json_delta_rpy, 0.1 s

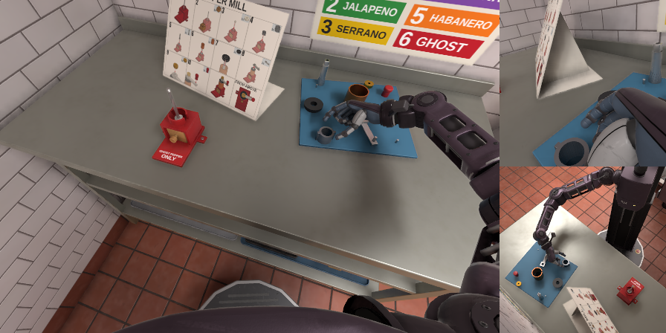R 537 -241 54, -22 74 -64, 96 28 0, 36, tips 13 6 105, 13 72 105, 5 36 62, -8 34 55, -18 33 50. Base. Head -2 57. Camera 121 -6 514, 54 -2 -84, -4 -100 0

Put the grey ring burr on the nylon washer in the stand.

{"arm": {"position": {"x": -0.2, "y": 1.3, "z": -4.6}, "grip": 0.40}}
